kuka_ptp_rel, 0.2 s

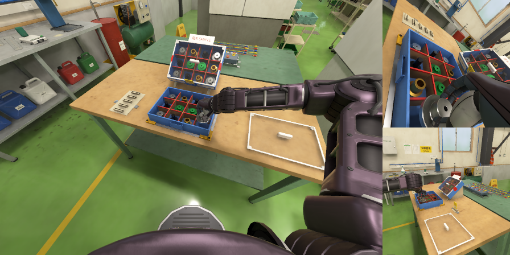R joints 101 39 -115 112 47 -44 65, 529 -55 101, 12 1 -99, 86 50 11, 28, tips 13 19 104, 20 59 105, 4 61 105, -8 35 47, -18 35 43. Torso joints 633. Base. Head 0 52. Camera 127 -2 527, 62 0 -79, 0 -100 0

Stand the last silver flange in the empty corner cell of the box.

PTP_REL {A1 -0.80, A2 -0.10, A3 0.05, A4 -0.12, A5 -0.98, A6 0.01, A7 0.46}
GRIP(13.8)
